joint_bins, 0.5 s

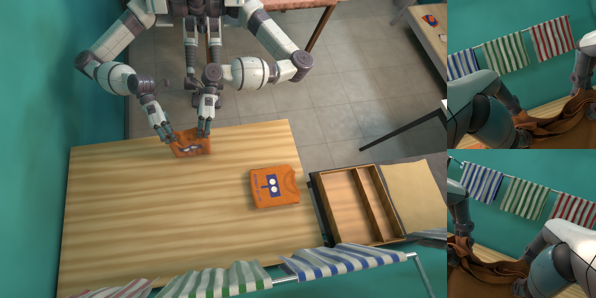R joints 101 50 -54 117 37 -53 59, 841 -103 995, 47 37 -80, 83 13 55, 4, tips 21 41 154, 30 65 155, 5 65 155. L joints 119 40 -77 120 19 -79 90, 823 23 996, 57 -20 -80, -82 -13 -55, 3, tips 22 -41 154, 31 -65 155, 6 -66 155. Torso joints 266. Base. Camera 1187 87 1814, -33 4 -94, 3 100 3

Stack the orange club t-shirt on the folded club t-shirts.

155 119 125 109 166 107 112 0 128 128 128 128 128 128 128 128 128 145 123 138 111 170 126 112 0 128 128 128 128 128 128 128 128 128 128 128 128 128
